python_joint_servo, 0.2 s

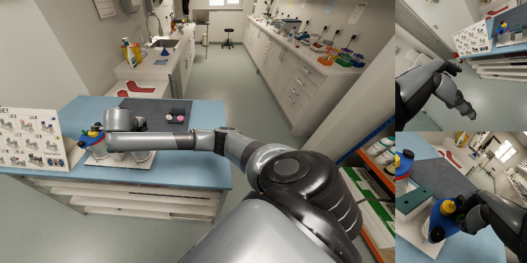R joints 47 32 -50 100 17 -104 91, 617 -112 163, 4 -1 -100, 80 -60 4, 4, tips 17 36 122, 25 60 125, 6 54 124, -14 43 56. L joints -24 71 65 127 90 -97 16, 365 481 405, 0 0 -100, -100 0 0, 96, tips 17 13 122, 29 -106 123, 6 -107 125, -18 -107 121. Torso joints 732. Base. Head -38 45. Camera 107 -50 630, 56 -44 -70, -62 -79 0
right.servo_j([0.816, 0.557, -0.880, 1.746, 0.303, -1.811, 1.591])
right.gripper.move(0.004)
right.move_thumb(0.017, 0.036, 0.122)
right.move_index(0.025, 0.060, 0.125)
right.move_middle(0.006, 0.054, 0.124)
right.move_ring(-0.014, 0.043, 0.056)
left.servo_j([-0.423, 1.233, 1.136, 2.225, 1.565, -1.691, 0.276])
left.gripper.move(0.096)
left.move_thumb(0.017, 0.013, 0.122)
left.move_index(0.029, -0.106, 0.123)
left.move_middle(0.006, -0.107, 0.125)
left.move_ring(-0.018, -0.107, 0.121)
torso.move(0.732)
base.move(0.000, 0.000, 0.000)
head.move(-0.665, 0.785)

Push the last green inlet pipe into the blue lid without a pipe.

right.servo_j([0.825, 0.561, -0.888, 1.747, 0.328, -1.825, 1.591])
right.gripper.move(0.000)
right.move_thumb(0.021, 0.065, 0.110)
right.move_index(0.024, 0.041, 0.118)
right.move_middle(0.006, 0.039, 0.116)
right.move_ring(-0.013, 0.043, 0.057)
left.servo_j([-0.422, 1.238, 1.134, 2.221, 1.565, -1.690, 0.277])
base.move(0.000, 0.000, 0.001)
head.move(-0.663, 0.785)
